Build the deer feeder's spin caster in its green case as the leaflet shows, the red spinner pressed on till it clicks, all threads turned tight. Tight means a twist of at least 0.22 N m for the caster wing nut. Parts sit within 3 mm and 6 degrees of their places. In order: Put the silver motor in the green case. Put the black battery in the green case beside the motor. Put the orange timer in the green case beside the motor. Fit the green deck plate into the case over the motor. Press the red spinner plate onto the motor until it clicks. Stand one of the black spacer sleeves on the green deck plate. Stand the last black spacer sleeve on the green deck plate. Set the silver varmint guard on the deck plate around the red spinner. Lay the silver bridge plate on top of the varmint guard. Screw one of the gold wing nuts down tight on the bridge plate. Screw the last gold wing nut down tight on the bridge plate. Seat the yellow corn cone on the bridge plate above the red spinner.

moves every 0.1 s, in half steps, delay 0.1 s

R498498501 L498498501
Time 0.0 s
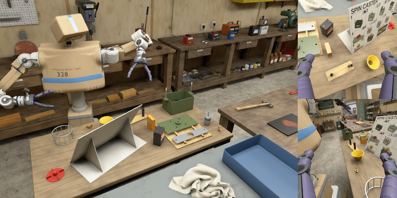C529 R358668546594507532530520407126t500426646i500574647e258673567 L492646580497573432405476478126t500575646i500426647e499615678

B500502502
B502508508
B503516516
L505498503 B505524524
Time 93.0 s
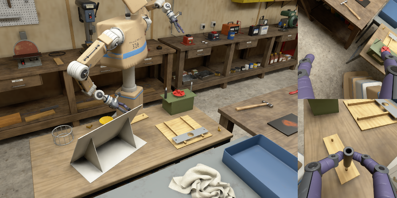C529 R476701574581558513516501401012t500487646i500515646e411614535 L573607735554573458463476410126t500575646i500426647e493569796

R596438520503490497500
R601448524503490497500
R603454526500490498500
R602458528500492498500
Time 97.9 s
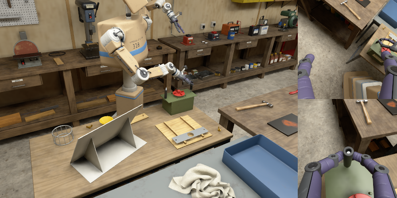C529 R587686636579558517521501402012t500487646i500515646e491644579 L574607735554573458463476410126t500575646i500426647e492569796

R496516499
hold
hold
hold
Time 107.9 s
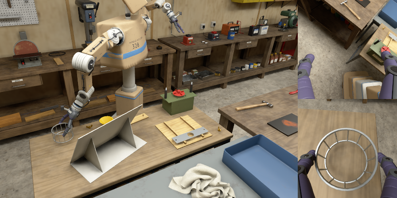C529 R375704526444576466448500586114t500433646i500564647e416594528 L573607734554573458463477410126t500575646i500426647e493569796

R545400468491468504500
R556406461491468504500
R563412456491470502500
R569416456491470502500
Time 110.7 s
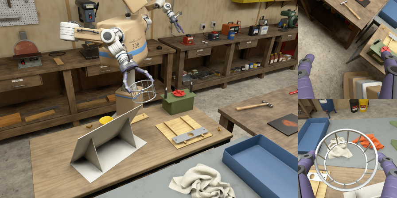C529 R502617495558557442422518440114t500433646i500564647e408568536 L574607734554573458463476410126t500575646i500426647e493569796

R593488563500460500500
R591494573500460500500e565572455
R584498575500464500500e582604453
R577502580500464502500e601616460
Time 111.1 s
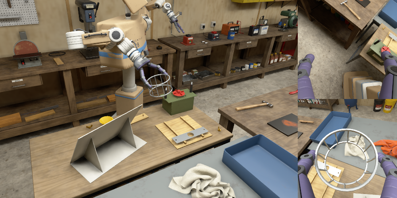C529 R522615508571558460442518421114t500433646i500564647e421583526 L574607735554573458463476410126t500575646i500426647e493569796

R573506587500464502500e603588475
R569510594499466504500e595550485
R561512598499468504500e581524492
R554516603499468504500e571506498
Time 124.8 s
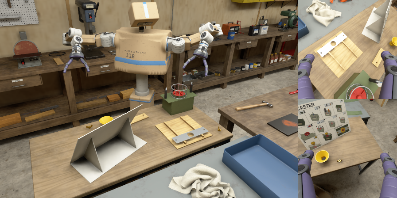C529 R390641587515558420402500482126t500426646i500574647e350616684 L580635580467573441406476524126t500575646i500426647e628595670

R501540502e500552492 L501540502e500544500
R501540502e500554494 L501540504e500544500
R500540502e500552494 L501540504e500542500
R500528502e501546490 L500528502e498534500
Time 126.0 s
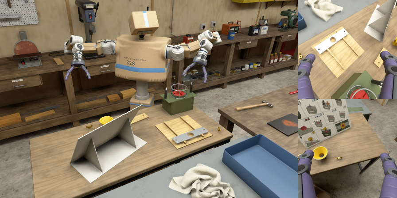C529 R390651587515557419402500482126t500426646i500574647e350631681 L580644580466574442406467513119t500568646i500433647e627605670

L516498502539440547500t500490500i500511500
L520510501545432551500t500493500i500511500
L521520499545430551500t500495500i500511500
L521530497543426548500t500495500i500511500
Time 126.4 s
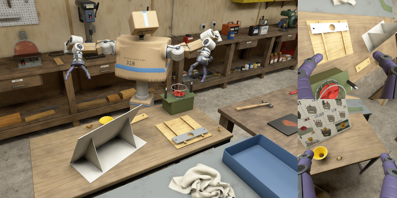C529 R390651587515557419402500482126t500426646i500574647e350631681 L584646580464579449429442460093t500557646i500447647e627604667

L522536495541426548500t500494500i500504500
L521540491542426546500t500493500i500504500
L519544488542424546500t500499500i500505500
L518548488542424544500t500489500i500525497
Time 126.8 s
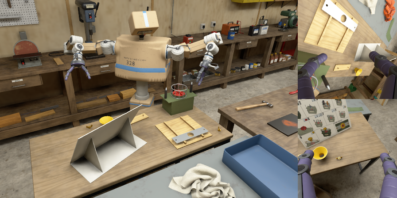C529 R390651587515557419402500482126t500426646i500574647e350631681 L588655578463581454482446418080t500550646i500454647e629606663

L516550486540424543500t500498500i500500499
L513552483540424543500i500496500
L509552480539424543500t500502500i500488501
L508554477540422543500
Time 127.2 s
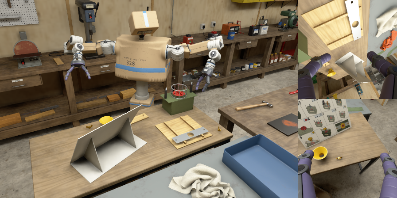C529 R390651587515557419402500482126t500426646i500574647e350631681 L591666574461582458542475413074t500548647i500457647e630611658

R499498504 L506556475540422543500
L503558472540422543500
L499558471540424543500
L498558468542422546500
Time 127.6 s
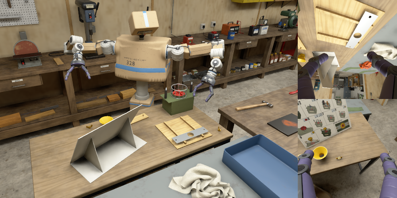C529 R390651587515557419402500482126t500426646i500574647e350631682 L591678568458581460583516446076t500547647i500454647e631616651

L496558466542422546500
L494556466540426545500
L491556463542426546500
L488556460543426548500
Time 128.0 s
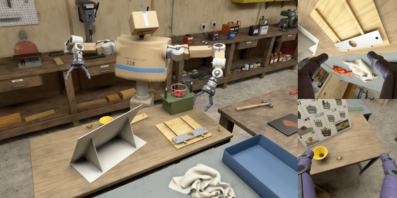C529 R390651587515557420402500482126t500426646i500574647e350631682 L590691561452579460585553504076t500547647i500454647e631622643

L486556459543426548500
L484554459545430549500
L482554458547432549500
L480552458547434549500
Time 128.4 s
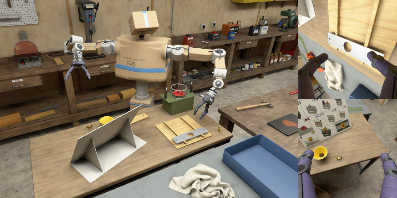C529 R390651587515558420402500482126t500426646i500574647e350631682 L587702551446574461547566559076t500547647i500454647e629630632

L478550457549434552500
L480544458551436552500
L478542457554438555500
L479536462554444553500
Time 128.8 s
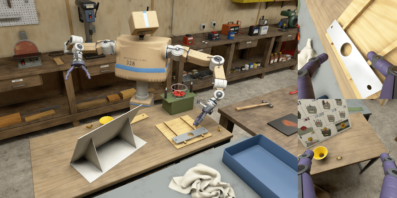C529 R390651587515558420402500482126t500426646i500574647e350631682 L582712542437567460491545589076t500547647i500454647e624640623

L479532468554446553500
L487522480548456545500
L492510490537468534500
L497502497520482520500
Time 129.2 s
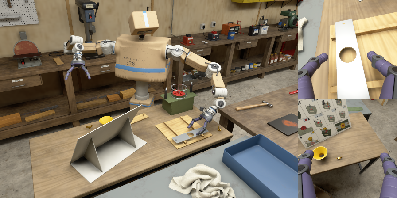C529 R390651587515558420402500482126t500426646i500574647e350631682 L579718537429558461455504589076t500547647i500454647e618648616

L498498501507492506500
L500496502
hold
L498498501
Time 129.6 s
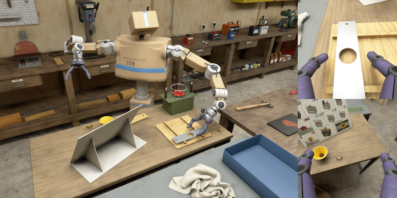C529 R390651587515557419402500482126t500426646i500574647e350631682 L579718537429558460451500587076t500547647i500454647e618649616

L492510498
L486522497
L483528496
L485526496498500500500
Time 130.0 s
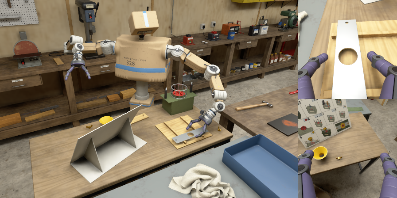C529 R390651587515558420402500482126t500426646i500574647e350631682 L577722536428558460452500588076t500547647i500454647e615652614

L492516498
hold
L500496502
hold
hold
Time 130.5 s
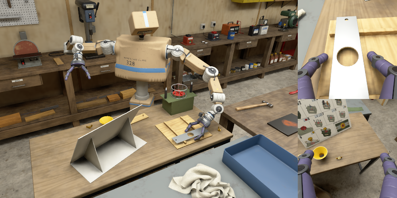C529 R390651587515557419402500482126t500426646i500574647e350631682 L576724535429557460452501588076t500547647i500454647e614653613

hold
L499494504
hold
L499494504
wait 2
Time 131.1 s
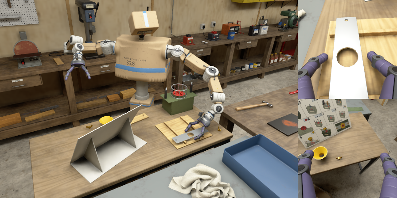C529 R390651587515557419402500482126t500426646i500574647e350631682 L576724535429557460452501588076t500547647i500454647e614653614

hold
L500498502500500502500
L500500502
hold
hold
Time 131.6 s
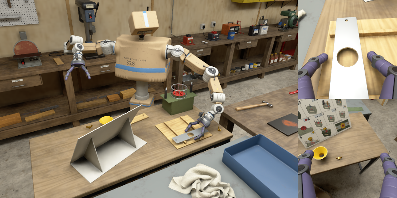C529 R390651587515557420402500482126t500426646i500574647e350631682 L576724535428557460452501588076t500547647i500454647e614653613

hold
L500498502502500500500t500489500i500511500
Li500512500
L498498501500500500500t500489500i500512500
Lt500497499i500504499
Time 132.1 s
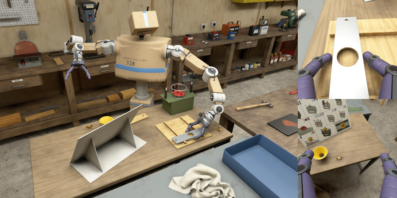C529 R390651587515557420402500482126t500426646i500574647e350631682 L576724535428557460452500588056t500537647i500464647e614653613

Lt500490498i500514497
Lt500482496i500526493
Lt500478494i500533490
Li500532490
Lt500476493i500534489
hold
L499484504
L499460504
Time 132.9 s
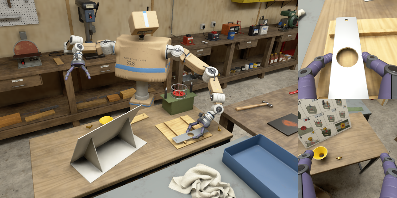C529 R390651587515558420402500482126t500426646i500574647e350631682 L575723535428557460452500587051t500534646i500466646e614653613

L493432504e529460516
L481410510499502498500
L464402518497504497500
L448404524497504497500
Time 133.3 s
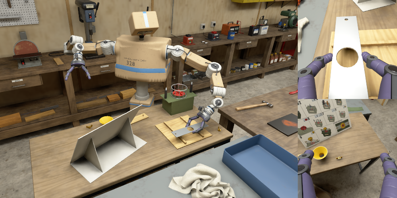C529 R390651587515558420402500482126t500426646i500574647e350631682 L572708536429558460452502588051t500534646i500466646e621644618

L436416531499504498500
L428422537499504498500
L429424544500504500500
L434422547500504500500
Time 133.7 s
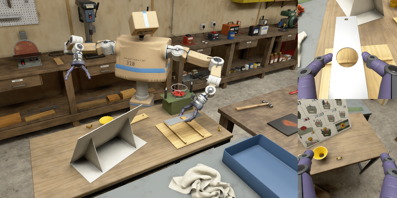C529 R390651587515558420402500482126t500426646i500574647e350631682 L559693543429559461454503589051t500534646i500466646e625637624

L442418549501504502500
L454416550503504503500
L466422545503504503500
L478432538503504505500
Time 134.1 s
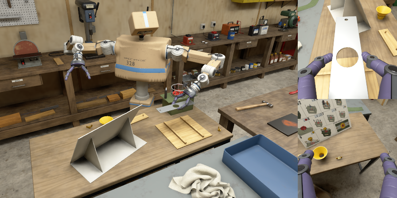C529 R390651587515557419402500482126t500426646i500574647e350631682 L549676553428559463456502590051t500534646i500466646e627632627

L489454526505502505500
L497478514503502503500
hold
hold
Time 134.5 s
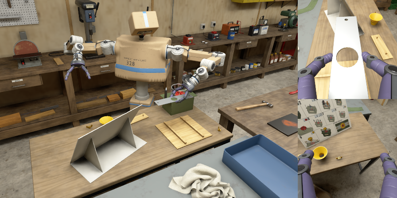C529 R390651587515557419402500482126t500426646i500574647e350631682 L547671556427558465457499590051t500534646i500466646e628630629

hold
hold
B497500500
B489500500
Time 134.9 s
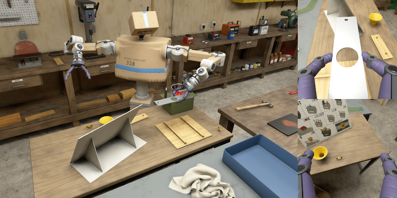C529 R390652587515558420402500482126t500426646i500574647e350631682 L547671556426558465457499590051t500534646i500466646e628630629

B476500501
B463500501
B452499502
B443499502
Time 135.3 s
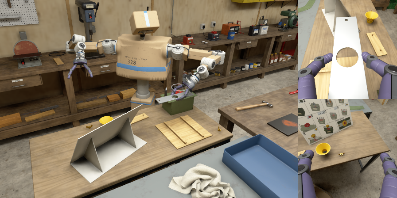C529 R394651603515557419402500482126t500426646i500574647e353631696 L552671572427558465456499590051t500534646i500466646e631629644

B436499503
B432499503
B432499503
B433499503
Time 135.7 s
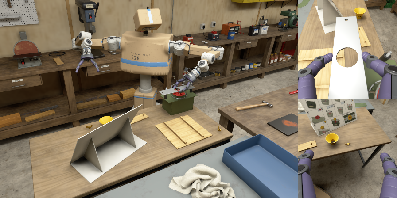C529 R399651625516557420402500481126t500426646i500574647e358631720 L557671596427558464456499590051t500534646i500466646e637630670

B436499503
B444499502
B455500501
B466500501
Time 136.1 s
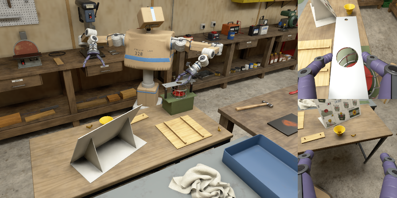C529 R405651648516557420402500480126t500426646i500574647e363631741 L563671620427558464455499589051t500534646i500466646e641630693

B478500501
hold
hold
hold
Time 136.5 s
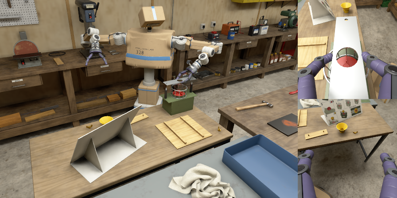C529 R406651653516557420402500480126t500426646i500574647e364631746 L564671625427558464455499589051t500534646i500466646e643630699

hold
hold
hold
hold
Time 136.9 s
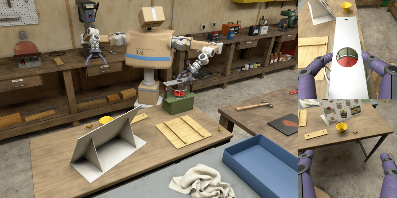C529 R406651653516557420402500480126t500426646i500574647e364631747 L564671624427558464455499589051t500534646i500466646e643630699

hold
hold
hold
L499500504
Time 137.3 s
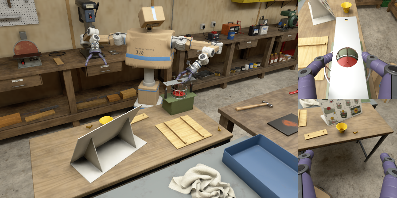C529 R406652652516558420402500480126t500426646i500574647e364631747 L564671624427558464455499589051t500534646i500466646e643630699

L501516502
L502534500498500500500
L502536500
L500528502
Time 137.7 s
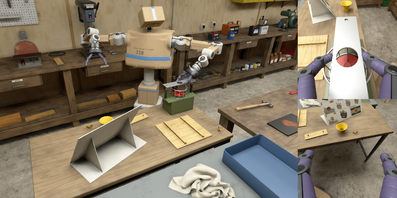C529 R406651652516557420402500480126t500426646i500574647e364631747 L564677624427558464455500589051t500534646i500466646e643631699

L499514504
hold
hold
hold
L500504502
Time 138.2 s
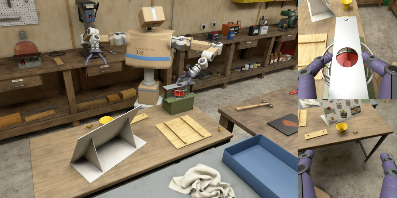C529 R406651652516557420402500480126t500426646i500574647e364631747 L564679624427558463455500589051t500534646i500466646e643631699

L500510502
L500514502
L500512502500498502500
L500506502
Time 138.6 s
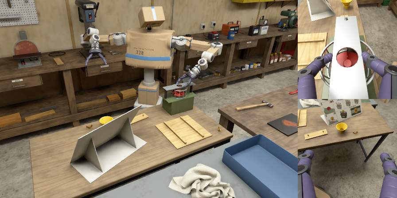C529 R406651652516557420402500480126t500426646i500574647e364631747 L564682624427558463455500589051t500534646i500466646e643632699

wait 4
L501498502
hold
L501498504
hold
hold
hold
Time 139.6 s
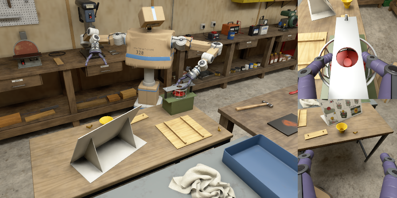C529 R406651652516557420402500480126t500426646i500574647e364631747 L564682624427557463454500589055t500536646i500465646e643632699

Lt500488498i500518496
L501498502t500501500i500501500
Lt500502500i500498500
L501494502t500504500i500496500
L507480506t500507500i500493500
L512466509i500493500
L510472509i500496500
L503486505t500501500
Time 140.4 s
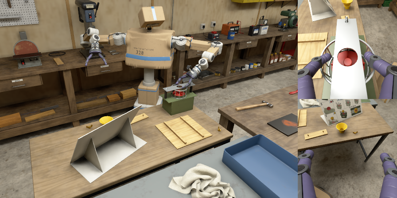C529 R406651652516557420402500480126t500426646i500574647e364631747 L566679625427557463454500589068t500543646i500458646e643630701

hold
hold
L510482501502500492500t500494500i500506500
L527466501506498485500t500488500i500512500
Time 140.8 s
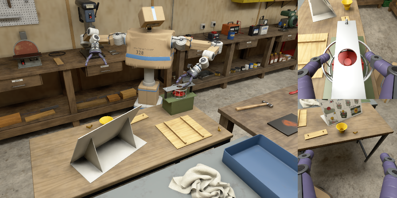C529 R406652652516558420402500480126t500426646i500574647e364631746 L566678625427558463454499589068t500543646i500458646e643630701

L554462491510494476500t500488500i500512500
L580468479514492469500t500488500i500512500
L600480472517490465500t500498500i500503500
L604494473519488466500t500491498i500513497e473500437
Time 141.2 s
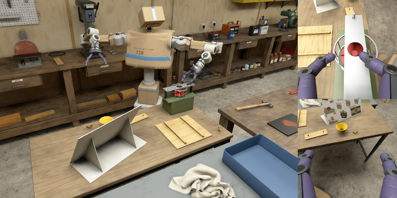C529 R406651653516557420402500480126t500426646i500574647e364631747 L579671622440572465451502587040t500528646i500472647e641630694

L592506480518488470500t500496500i500505500e477480455
L580514485515488475500t500499500i500501500
L577520489514486477500t500493498i500510497
L587534489517484475500t500499500i500501500
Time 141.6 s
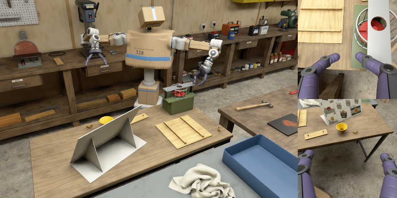C529 R406651652516557420402500480126t500426646i500574647e364631747 L598674617457585470444501583031t500524646i500477646e638625688

L596544489519480474500t500492498i500511497
L597558494521476474500t500503501i500495502e478470472
L593568499521474474500t500503501e477480469
L587576506521474476500e475494467
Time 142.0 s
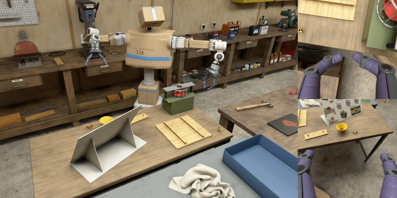C529 R406651652516557420402500480126t500426646i500574647e364631747 L617685615476594478433500574022t500521645i500482645e634619683

L579584512520472480500
L570588516519470482500
L563592520519468484500
L552594522518466486500
